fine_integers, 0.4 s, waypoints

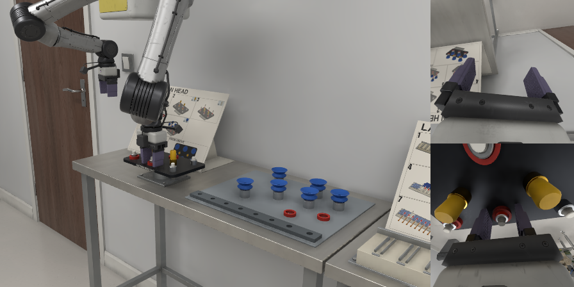R 19 -1 68, 0 0 -100, 30 -95 0, 46. L 24 475 231, 0 0 -100, 0 100 0, 94. Base. Camera -477 -1253 489, 49 83 -26, 86 -50 1
1860,-114,6791,31055,4716,-39,4596,2431,47454,23125,6,-31410,-1,9400,0,0,0

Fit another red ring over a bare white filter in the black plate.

2039,-289,9362,31062,4727,-11,4761,2439,47459,23129,6,-31411,-2,9400,-1,7,-2
